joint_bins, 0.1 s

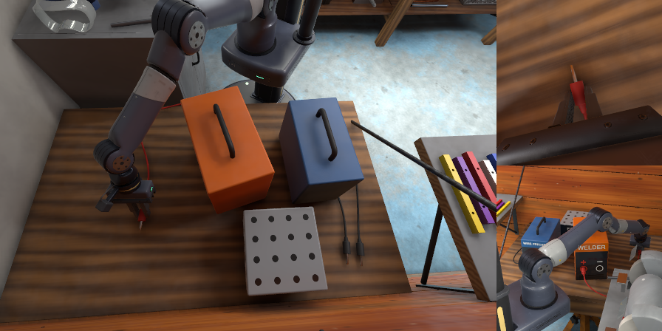R joints 3 81 30 18 49 -43, 797 18 36, 36 22 -91, 51 -86 -1, 20. Torso joints 401. Base. Camera 773 354 732, -36 -18 -91, -50 87 3

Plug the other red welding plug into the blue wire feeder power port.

129 114 146 125 126 134 0 128 128 128 128
